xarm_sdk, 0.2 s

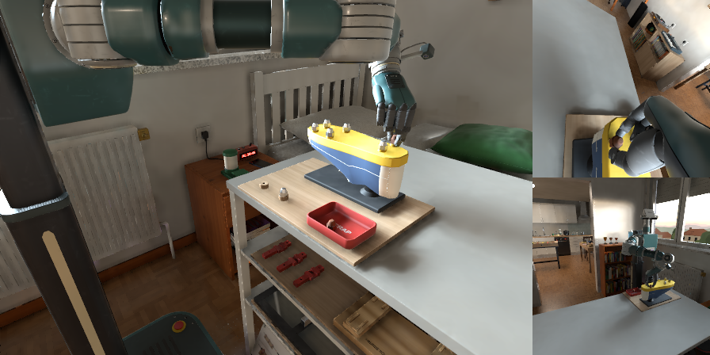R 566 -336 160, 0 0 -100, -57 -82 0, 6, tips 15 31 124, 16 61 126, 6 43 74, -10 40 66, -22 39 59. Base. Camera -50 -673 397, 54 71 -45, 79 -61 -4
arm.set_servo_cartesian([565.6, -335.9, 160.2, -179.8, -0.2, -34.5])
arm.set_gripper_position(57)
arm.move_thumb(14.7, 30.9, 124.4)
arm.move_index(15.6, 61.3, 125.6)
arm.move_middle(6.1, 43.2, 74.3)
arm.move_ring(-10.0, 40.1, 65.9)
arm.move_little(-21.7, 39.2, 59.0)
base.move(0.0, 0.0, 0.0)

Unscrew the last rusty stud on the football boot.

arm.set_servo_cartesian([565.6, -335.6, 160.2, -179.8, 0.0, -34.3])
arm.set_gripper_position(0)
arm.move_thumb(16.7, 48.9, 119.4)
arm.move_index(18.6, 43.3, 119.6)
arm.move_middle(6.1, 43.2, 71.3)
arm.move_ring(-9.9, 40.1, 62.9)
arm.move_little(-20.7, 39.2, 57.0)
base.move(0.0, -0.1, 0.0)
